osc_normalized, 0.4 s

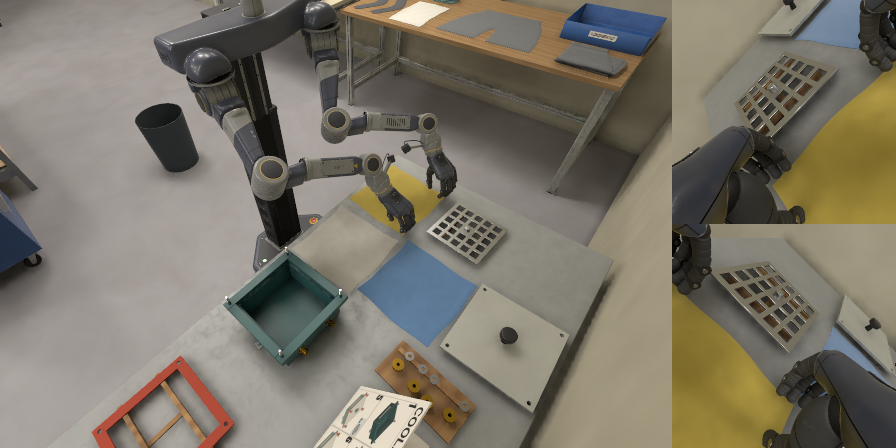R 577 32 27, 1 0 -100, 99 17 1, 39, tips 15 20 124, 21 73 126, 4 74 125, -12 74 122, -27 76 109. L 587 233 27, 0 0 -100, -97 25 -1, 39, tips 15 -20 124, 21 -74 125, 4 -73 125, -12 -74 122, -27 -76 109. Base. Camera 976 -631 916, -47 44 -76, 73 68 -5

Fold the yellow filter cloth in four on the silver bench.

[0.000, -0.002, -0.057, -0.001, -0.018, 0.000, 0.19, 0.000, 0.000, 0.000, 0.000, 0.000, 0.000, 0.000, 0.000, 0.000, 0.000, 0.000, 0.000, 0.000, 0.000, 0.000, 0.000, -0.003, -0.089, -0.009, -0.023, -0.001, 0.19, 0.000, 0.000, 0.000, 0.000, 0.000, 0.000, 0.000, 0.000, 0.000, 0.000, 0.000, 0.000, 0.000, 0.000, 0.000, 0.000, 0.000, 0.000]
